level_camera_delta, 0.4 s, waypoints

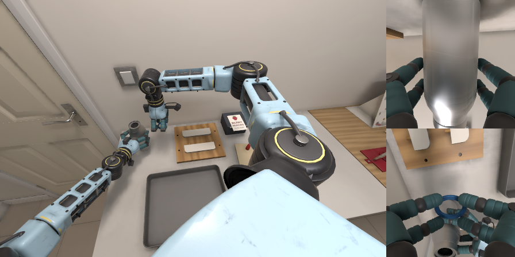R -137 472 419, 1 100 -1, 1 -1 -100, 17, tips 19 -17 109, 19 17 109, -19 17 108, -19 -17 108. L -267 546 427, 8 35 93, -100 0 8, 71, tips 18 43 131, 19 -44 131, -19 -43 131, -19 43 131. Base. Head -47 49. Camera 643, 0 76 65, 100 0 0

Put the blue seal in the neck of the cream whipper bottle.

R391462510501500501499t500501500i500499499m500500500r500501500 L500502500500500500485t500484499i500525497m500525497r500474497 B500500500
